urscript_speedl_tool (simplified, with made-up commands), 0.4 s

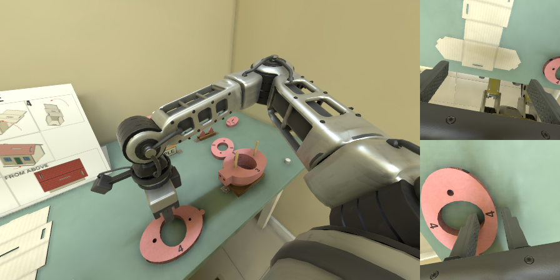R -107 334 183, 0 100 0, -53 0 85, 32. L -334 126 21, 0 100 0, 82 0 57, 110. Base. Head -35 35. Camera 368, 0 57 82, 100 0 0

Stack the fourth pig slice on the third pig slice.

right: speedl(in_tool([0.000, 0.000, 0.044, 0.00, 0.00, 0.00]), a=5)
right: rq_move(180)
left: speedl(in_tool([0.000, 0.000, 0.000, 0.00, 0.00, 0.00]), a=5)
left: rq_move(0)
set_base([0.000, 0.000, 0.000])
set_head([0.00, 0.00])
